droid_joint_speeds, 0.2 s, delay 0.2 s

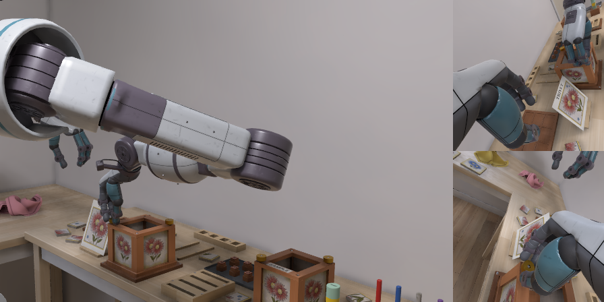R joints 69 49 -86 129 48 -52 24, 456 -8 152, 2 2 -100, 48 88 2, 18, tips 20 38 152, 34 76 155, 9 78 154. L joints 118 71 -127 115 122 -30 -47, 569 255 265, 7 -15 -99, -41 89 -17, 36, tips 22 -30 153, 34 -87 155, 9 -86 154. Torso joints 561. Base. Camera -804 -1088 652, 86 48 -18, 49 -87 2

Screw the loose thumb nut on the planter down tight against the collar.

[0.27, -0.11, -0.18, -0.35, 1.41, 0.05, -2.00, 0.76, 0.003, 0.002, -0.003, -0.005, -0.001, 0.000, 0.005, -0.010, 0.000, 0.01, 0.00, 0.00, 0.01, -0.01, 0.00, 0.01, 0.69, 0.000, 0.000, 0.000, 0.000, 0.000, 0.000, 0.000, 0.000, 0.000, 0.000, 0.000, 0.000, 0.00]
